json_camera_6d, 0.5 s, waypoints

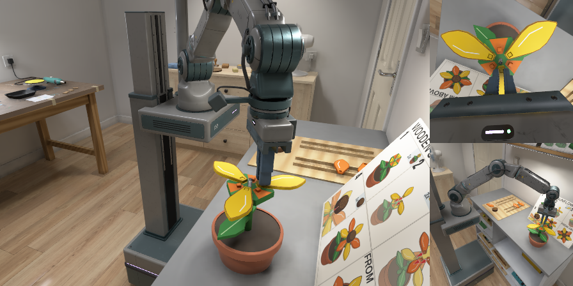R 90 61 522, 0 91 42, -13 -42 90, 9. Base. Camera 460, 0 -91 -41
{"arm": {"position": [0.090, 0.061, 0.522], "rotation": [-0.992, 0.055, -0.114, -0.126, -0.416, 0.901], "gripper": 0.009}, "base": [0.000, 0.000, 0.000]}

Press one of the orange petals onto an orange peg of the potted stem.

{"arm": {"position": [0.117, 0.018, 0.598], "rotation": [-0.992, -0.050, 0.116, 0.126, -0.412, 0.902], "gripper": 0.012}, "base": [0.000, 0.000, 0.000]}
